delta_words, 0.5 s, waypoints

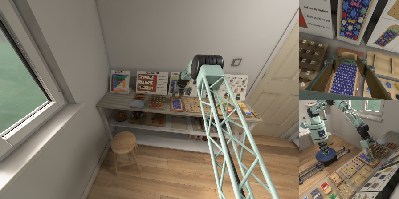R 316 755 1092, 1 91 42, 100 1 -5, 65. Base. Camera 821, 0 59 81, 100 0 0

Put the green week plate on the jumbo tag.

R right 2 down 3 away 10 tipaway 1 cw 5 tipright 1 close 4 B500500500
